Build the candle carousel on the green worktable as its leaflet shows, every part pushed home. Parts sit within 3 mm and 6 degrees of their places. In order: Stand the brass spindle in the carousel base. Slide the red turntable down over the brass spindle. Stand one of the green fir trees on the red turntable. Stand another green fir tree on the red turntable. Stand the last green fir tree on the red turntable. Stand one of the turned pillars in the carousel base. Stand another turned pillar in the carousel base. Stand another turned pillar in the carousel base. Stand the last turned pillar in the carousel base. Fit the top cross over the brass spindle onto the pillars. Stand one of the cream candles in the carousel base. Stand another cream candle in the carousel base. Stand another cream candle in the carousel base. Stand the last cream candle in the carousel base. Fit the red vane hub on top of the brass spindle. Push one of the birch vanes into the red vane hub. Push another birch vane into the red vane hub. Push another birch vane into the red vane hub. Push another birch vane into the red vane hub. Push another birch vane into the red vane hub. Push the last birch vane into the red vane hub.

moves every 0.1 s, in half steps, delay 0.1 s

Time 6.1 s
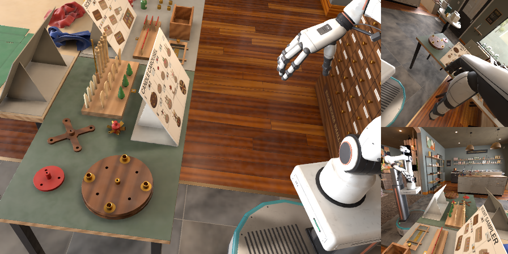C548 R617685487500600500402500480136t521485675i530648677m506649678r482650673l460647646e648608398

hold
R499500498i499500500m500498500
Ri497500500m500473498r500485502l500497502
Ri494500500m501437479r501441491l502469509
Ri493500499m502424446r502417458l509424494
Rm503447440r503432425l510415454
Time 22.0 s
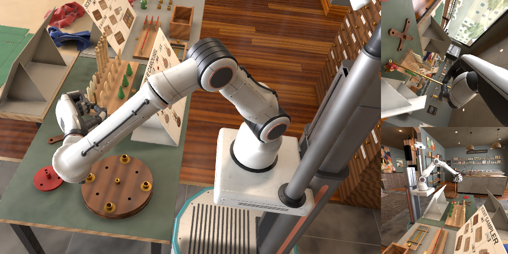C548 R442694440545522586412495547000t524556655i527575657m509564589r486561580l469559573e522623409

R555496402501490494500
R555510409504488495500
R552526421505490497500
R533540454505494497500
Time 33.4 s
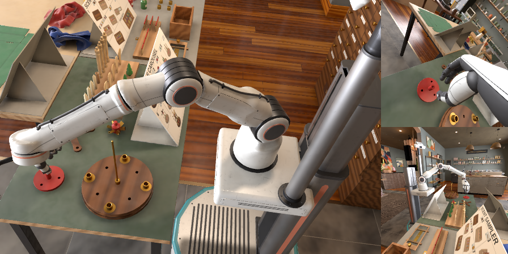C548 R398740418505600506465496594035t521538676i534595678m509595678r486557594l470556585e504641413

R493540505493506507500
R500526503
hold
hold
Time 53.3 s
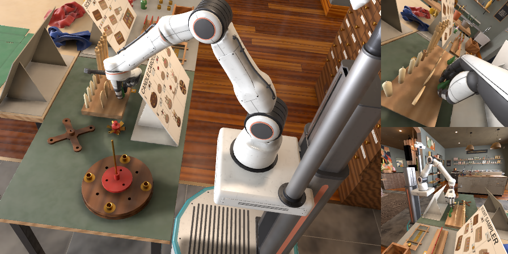C548 R445751522493600506509494599018t522547676i533586678m509587677r486558589l470554577e522622456

R500476500
R501460494502498499500
R501446484502494499500t500503499
R501446460502482496500
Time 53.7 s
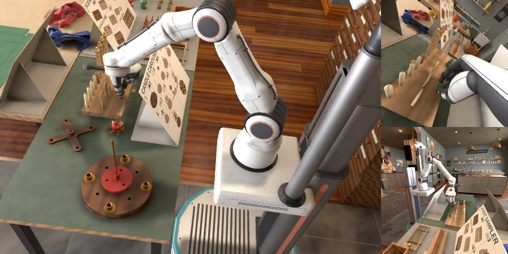C548 R445746522494600507509494599017t522548676i533585678m509587677r486558589l470554577e525620455

R499456437501470494500
R497464424501464494500
R499472420503464493500
R500478414501464494500
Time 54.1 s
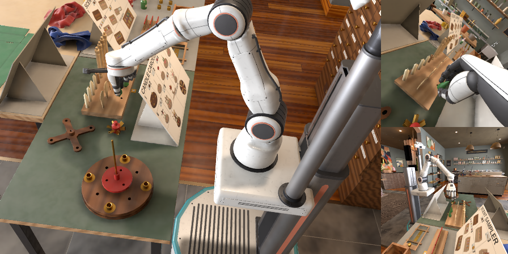C548 R444736508496600507486492599016t522549676i533585678m509587677r486558589l470554577e534613448

R501480408500464493500
R502480403500464493500
R502482400498464494500
R508482394498462497500
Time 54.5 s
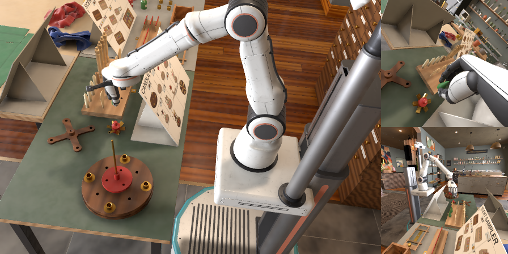C548 R444732490499600509463491592016t522549676i533585678m509587677r486558589l470554577e542608441

R512482393499462498500
R519484393499464498500
R524488392497464500500
R528492394496464501500
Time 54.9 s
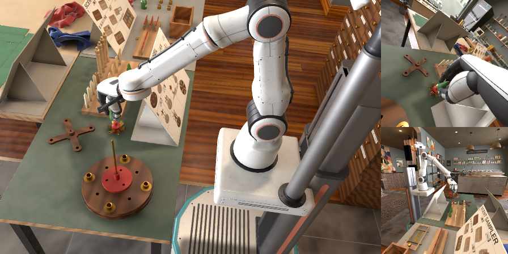C548 R447728464498599510436491576016t522549676i533585678m509587677r486558589l470554577e553604435

R533496398496464501500
R535498404496464501500
R534500407494462499500
R529502413496462498500
